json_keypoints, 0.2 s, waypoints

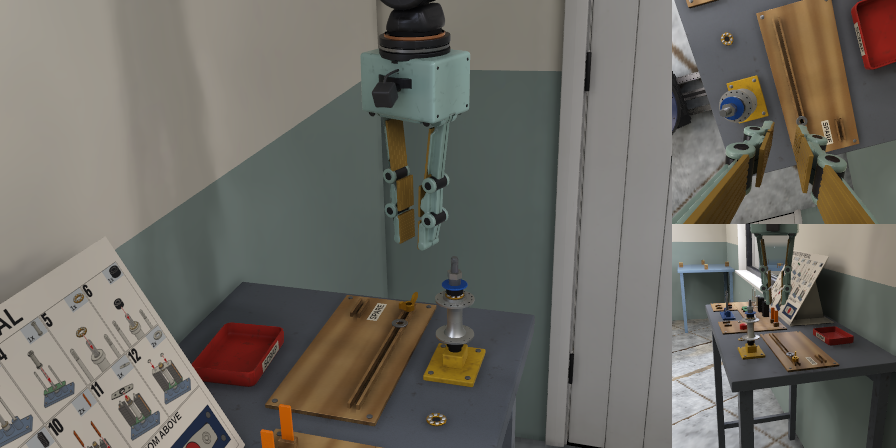R 827 -140 184, 2 0 -100, 92 -39 2, 28. Camera 548 862 612, 34 -86 -37, -94 -35 -6
{"arm": {"points": [825.2, -140.0, 304.0, 804.9, -131.2, 183.6, 849.2, -149.7, 184.4]}}

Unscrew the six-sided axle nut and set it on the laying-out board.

{"arm": {"points": [791.4, -113.5, 329.2, 771.1, -100.8, 209.3, 811.7, -126.4, 209.2]}}
